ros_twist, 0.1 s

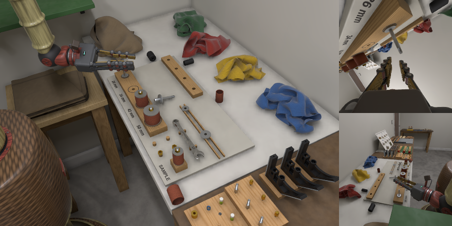R 526 193 123, 86 -51 -10, 50 77 39, 24. Base. Camera 310 -681 705, 27 67 -69, 90 -43 -7

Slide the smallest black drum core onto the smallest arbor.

twist: {linear: {x: 0.094, y: -0.100, z: -0.005}, angular: {x: 0.79, y: -0.13, z: -0.61}}
gripper: {position: 0.024}
cmd_vel: {linear: {x: 0.000, y: 0.000}, angular: {z: 0.00}}
